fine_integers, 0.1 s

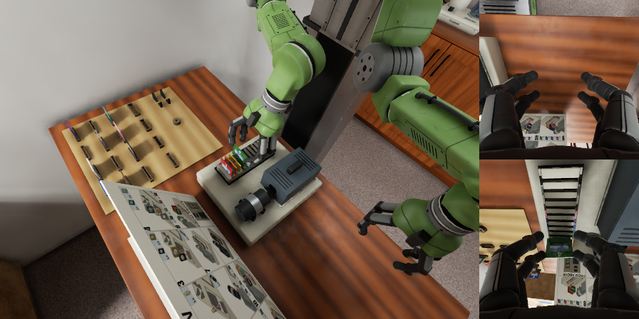R 333 82 127, 29 -10 -95, 0 99 -10, 46, tips 19 -31 146, 18 31 146, -18 32 147, -18 -31 146. L 259 444 150, 0 0 -100, 0 100 0, 67, tips 18 41 146, 18 -41 146, -18 -41 146, -18 41 146. Base. Camera 600 329 623, -39 -39 -83, -78 62 8
33268,8215,12723,-236,28419,-1463,4605,1861,-3106,14640,1842,3098,14628,-1842,3168,14695,-1842,-3121,14647,25850,44410,15047,14,-31389,67,6672,1845,4144,14634,1842,-4128,14647,-1842,-4122,14645,-1842,4125,14633,0,0,0

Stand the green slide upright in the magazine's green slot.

33455,8314,12032,-239,28419,-1468,4648,1860,-3102,14654,1842,3149,14655,-1842,2829,14608,-1842,-2755,14591,25857,44407,15048,14,-31388,69,6699,1845,4167,14636,1842,-4179,14649,-1842,-4175,14647,-1842,4157,14635,-1,1,-1
